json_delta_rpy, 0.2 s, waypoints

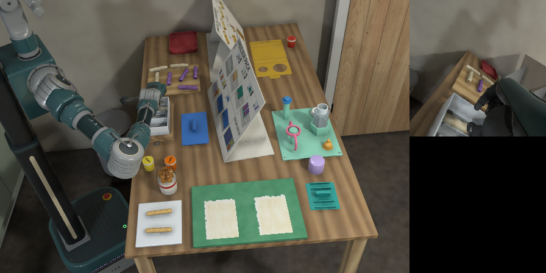R 425 -89 878, 18 30 -94, 48 80 35, 12, tips 15 28 124, 15 66 126, 6 44 73, -10 40 65, -22 39 59. Base. Camera -43 -1378 1995, 33 63 -71, 84 -53 -8

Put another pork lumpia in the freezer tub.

{"arm": {"position": {"x": 2.6, "y": 8.4, "z": 22.6}, "rotation": {"roll": -0.5, "pitch": 1.4, "yaw": -6.0}, "grip": 0.17, "thumb": {"thumb_x": 0.0, "thumb_y": -3.0, "thumb_z": 0.0}, "index": {"index_x": 0.0, "index_y": 3.0, "index_z": 0.0}, "middle": {"middle_x": 0.0, "middle_y": 0.0, "middle_z": 0.9}, "ring": {"ring_x": 0.0, "ring_y": 0.0, "ring_z": 0.2}, "little": {"little_x": 0.3, "little_y": 0.0, "little_z": 0.0}}}
